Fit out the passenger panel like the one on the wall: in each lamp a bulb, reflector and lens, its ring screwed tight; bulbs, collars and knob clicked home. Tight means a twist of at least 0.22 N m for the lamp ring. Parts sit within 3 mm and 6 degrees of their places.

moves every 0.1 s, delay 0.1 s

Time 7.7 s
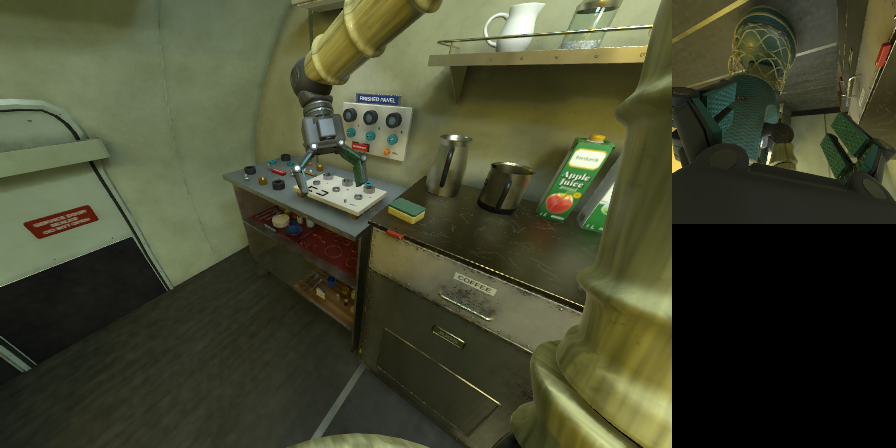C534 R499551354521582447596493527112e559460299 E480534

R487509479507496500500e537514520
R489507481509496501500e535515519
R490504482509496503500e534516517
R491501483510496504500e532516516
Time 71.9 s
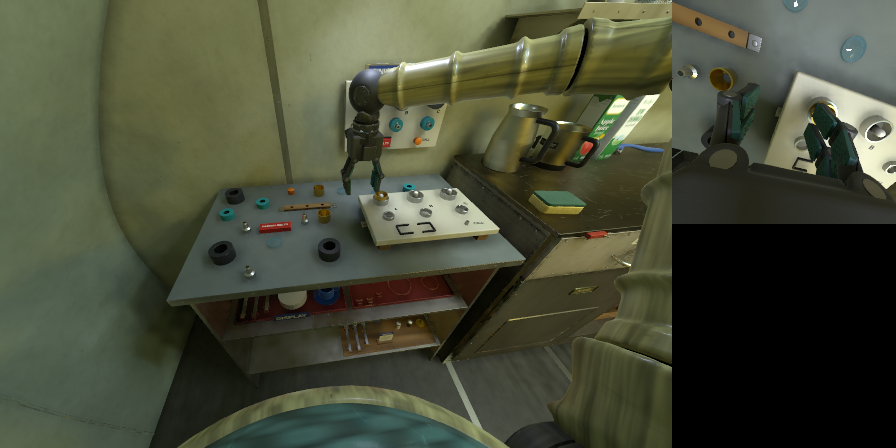C540 R516583387501600500598499518070e620504325 E492540

R453517490500497500500e465497519
R458515490500497500500
R465513492
R476509494500499501500
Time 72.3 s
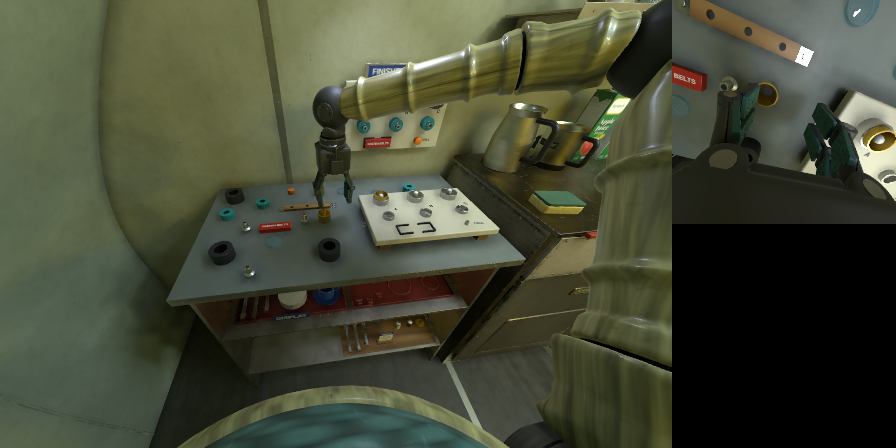C540 R497589382501600500597499522070e604502332 E492540

R485506496500499501500
R493503499
hold
hold
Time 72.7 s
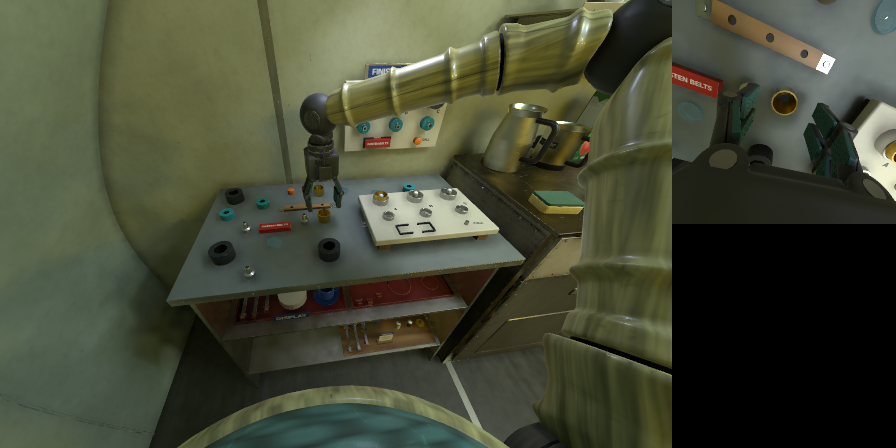C540 R492592381500600500597500523070e598501335 E492540

hold
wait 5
R500504499500500500484e501505503
R500509500
R500514500
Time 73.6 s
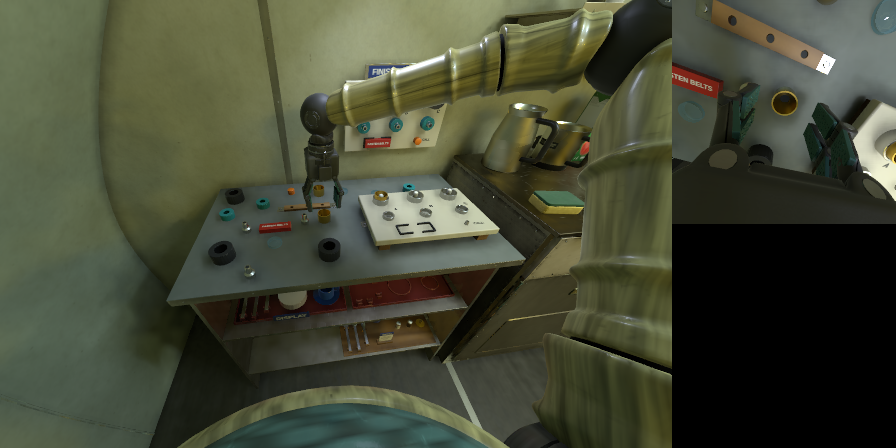C540 R492592381500600500597500523066e598502335 E492540

R500516500
R500514499
R500510500
R500505500
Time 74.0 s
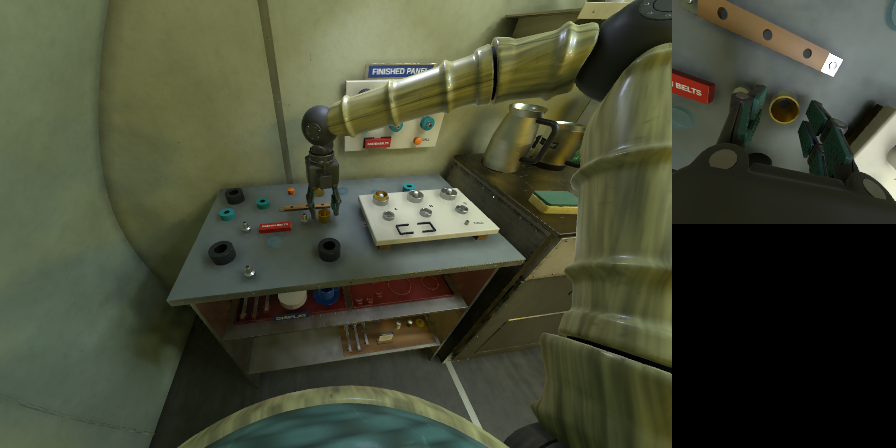C540 R492598381500600500597500523054e598504337 E492540

R500502500
hold
R500500500500500500480
hold
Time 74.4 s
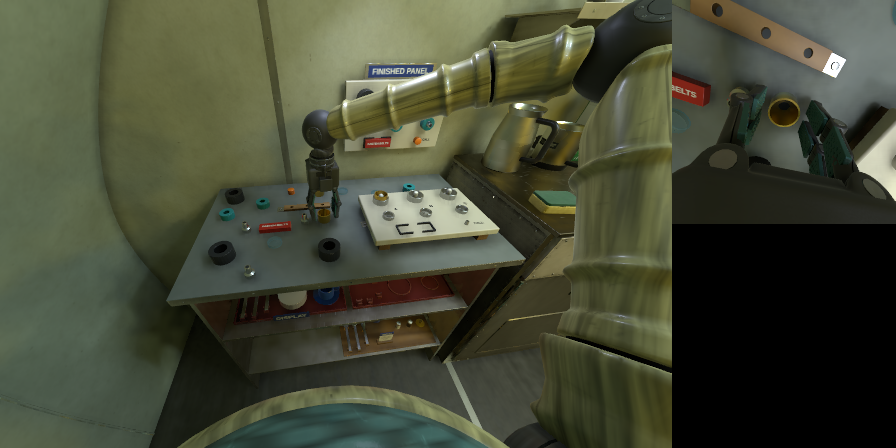C540 R492600381500600500597500523054e597504337 E492540

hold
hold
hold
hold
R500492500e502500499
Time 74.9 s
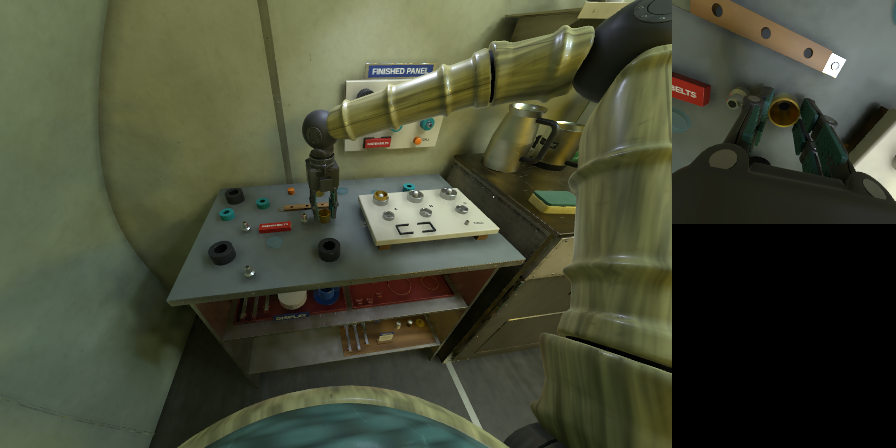C540 R492600381500600500597500523037e597504337 E492540

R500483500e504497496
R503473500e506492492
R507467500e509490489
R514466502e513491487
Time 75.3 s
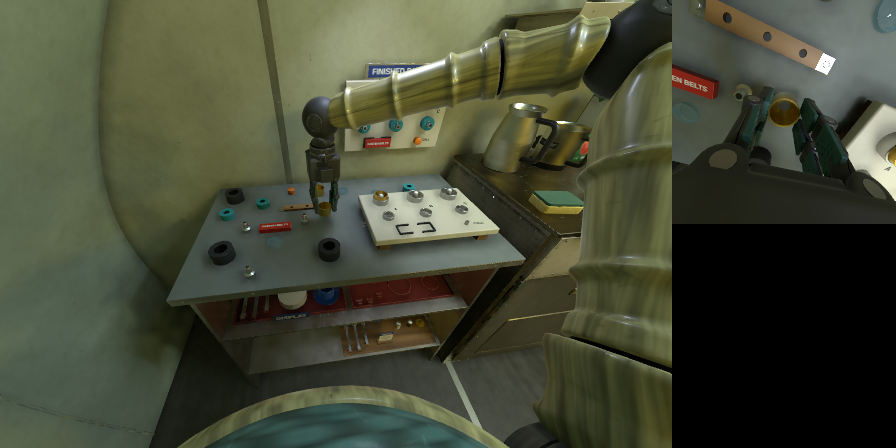C540 R494590381500600500597500523038e600502334 E492540

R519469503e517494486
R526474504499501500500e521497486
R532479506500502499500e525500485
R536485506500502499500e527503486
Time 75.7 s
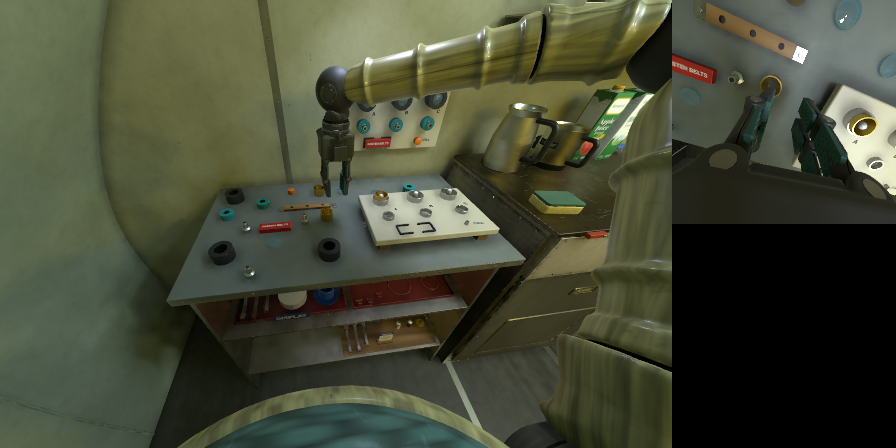C540 R504578383500600500598500522034e609500328 E492540

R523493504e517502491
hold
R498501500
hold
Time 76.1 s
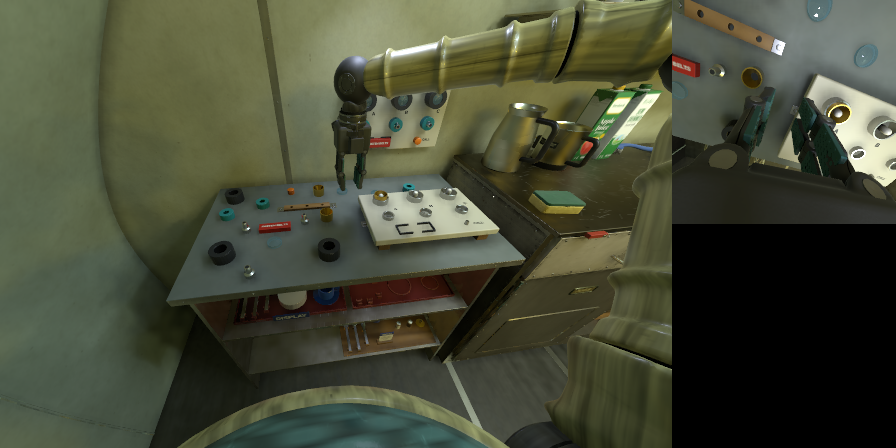C540 R510576384500600499598500521034e614501326 E492540

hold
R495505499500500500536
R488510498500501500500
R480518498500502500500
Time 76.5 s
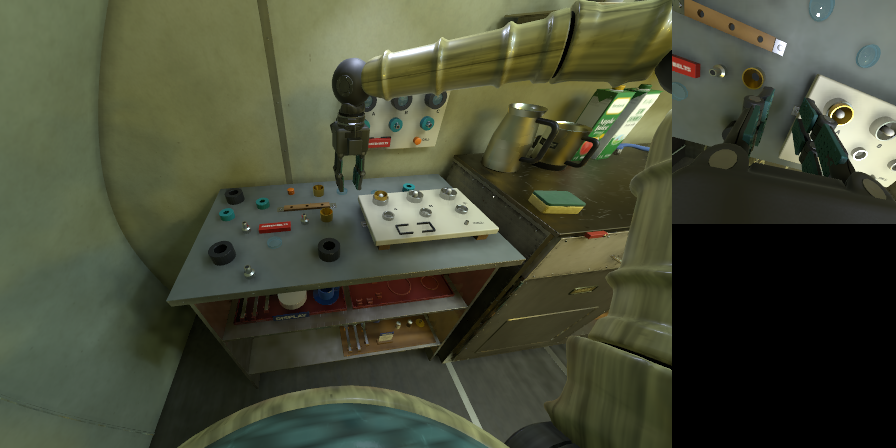C540 R509578384500600499598500521044e613500326 E492540

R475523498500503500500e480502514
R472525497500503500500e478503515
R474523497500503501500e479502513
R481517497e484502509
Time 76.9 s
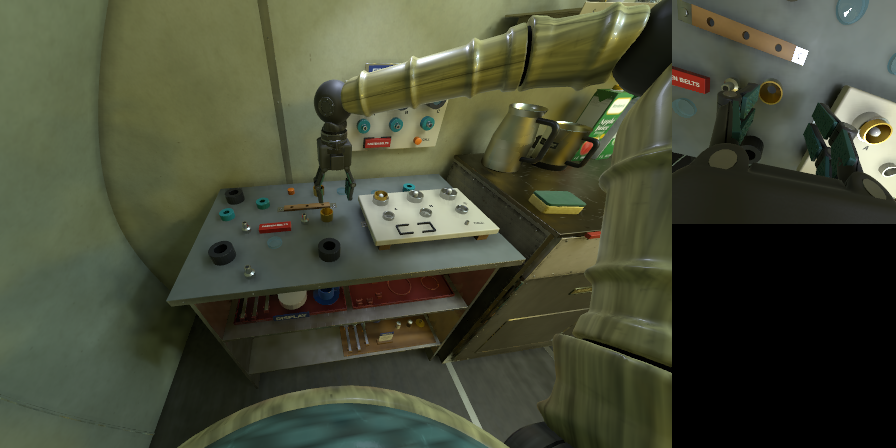C540 R497589383500600499599500516070e602501333 E492540

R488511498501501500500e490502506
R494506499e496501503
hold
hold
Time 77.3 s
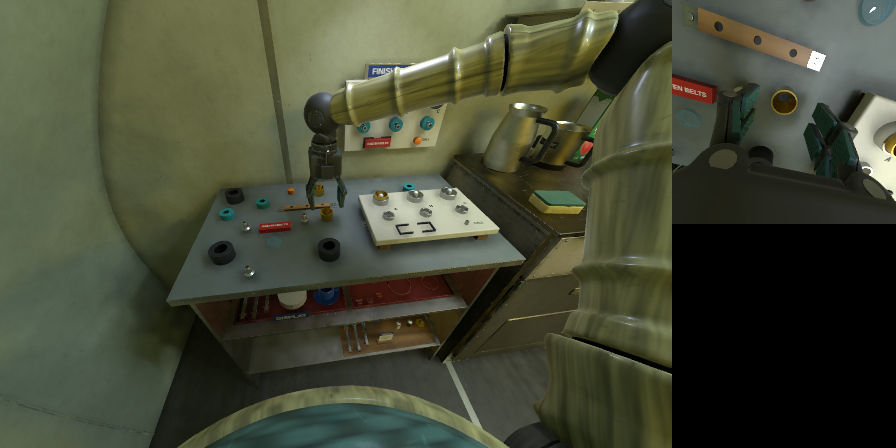C540 R494592382500600500599500515070e599501334 E492540

hold
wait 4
R500504500500501500484
R500509500
R500514501
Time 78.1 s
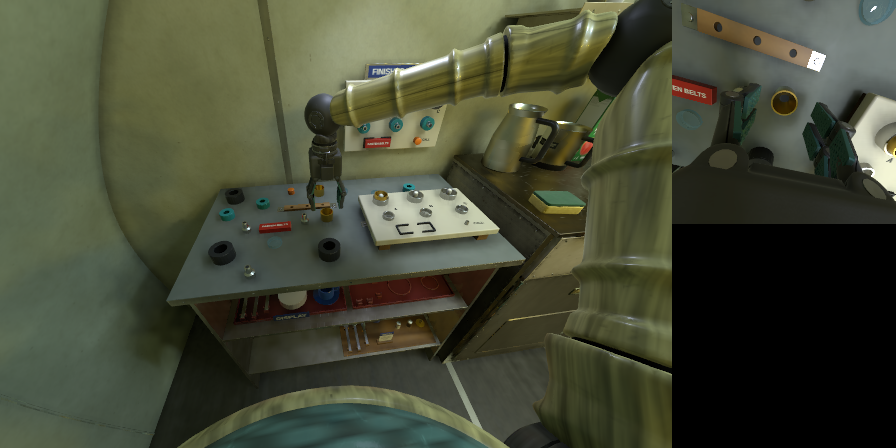C540 R494594383500600500599500514053e599502335 E492540

R500516501
R500513500
R500509499
R500505499
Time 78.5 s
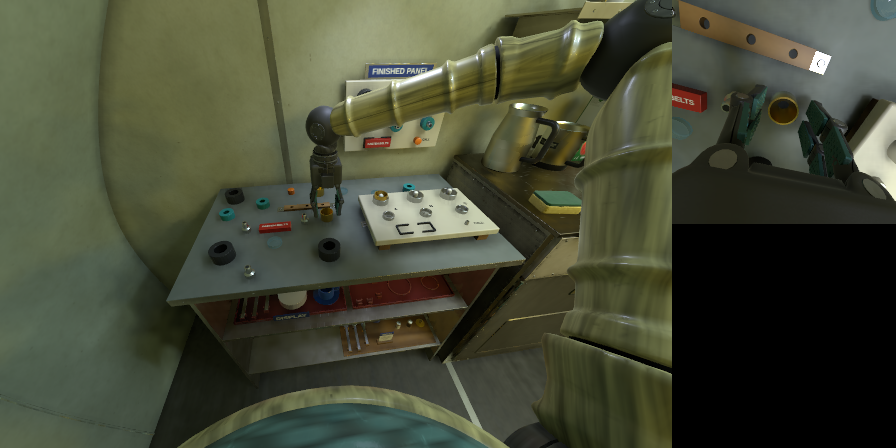C540 R494599383500600500599500515054e598503336 E492540

hold
R499501500
R499500500500500500480
R500500500
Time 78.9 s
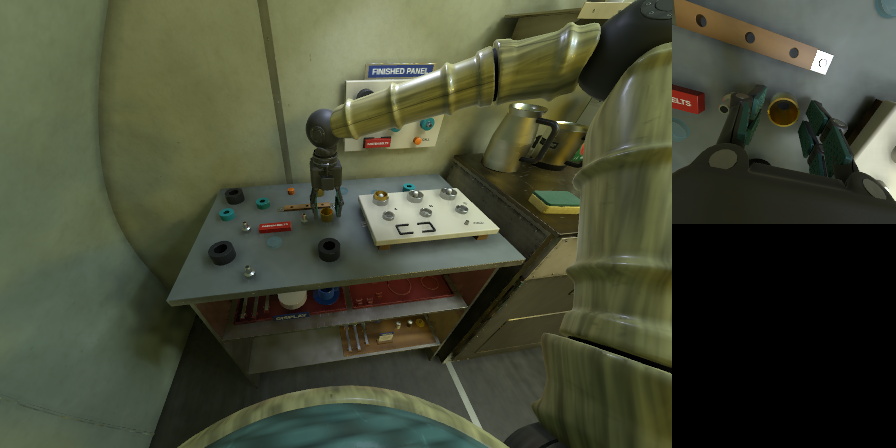C540 R494600383500600500599500515053e598503337 E492540

hold
hold
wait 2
R500492500e503501500
R500484500
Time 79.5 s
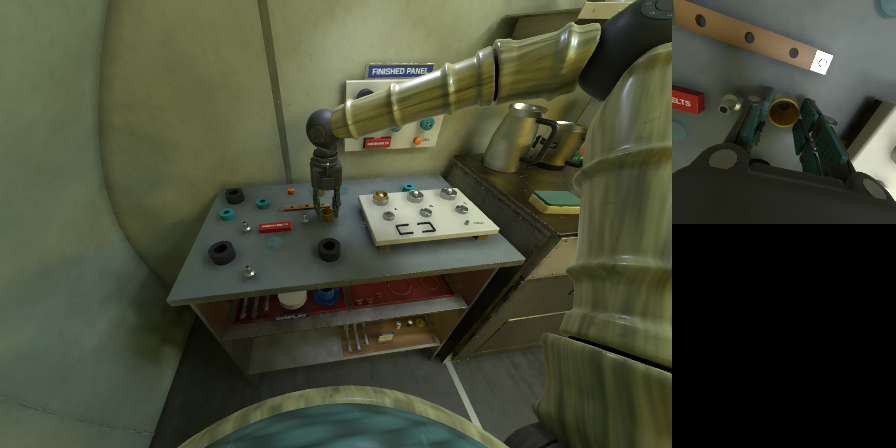C540 R494600383500600500599500515037e598503336 E492540

R503474500
R506467500
R513465502e514493487
R519469503e519498488
